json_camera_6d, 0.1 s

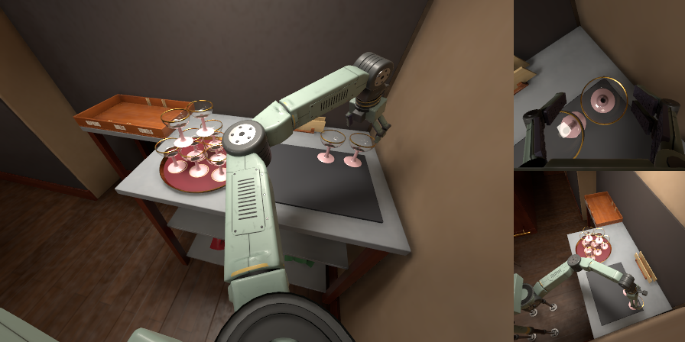R 381 -146 663, 40 41 82, 61 55 -57, 102. Camera 509, 0 -72 -69
{"arm": {"position": [0.381, -0.146, 0.663], "rotation": [0.684, -0.729, 0.026, 0.608, 0.550, -0.573], "gripper": 0.102}}

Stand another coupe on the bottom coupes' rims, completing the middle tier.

{"arm": {"position": [0.392, -0.143, 0.663], "rotation": [0.693, -0.721, 0.015, 0.594, 0.559, -0.578], "gripper": 0.102}}
